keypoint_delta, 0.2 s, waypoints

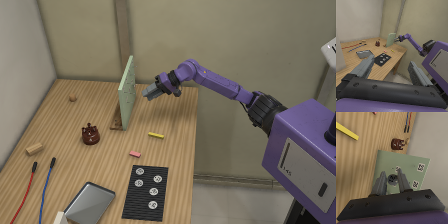R -88 898 1130, -83 54 -12, -48 -81 -33, 31. L 128 735 348, -33 15 93, 94 -6 35, 94. Base. Camera 1057, 0 66 75, 100 0 0

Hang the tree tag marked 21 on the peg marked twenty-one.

R508498566472464503491467499 L500500500 B500500500
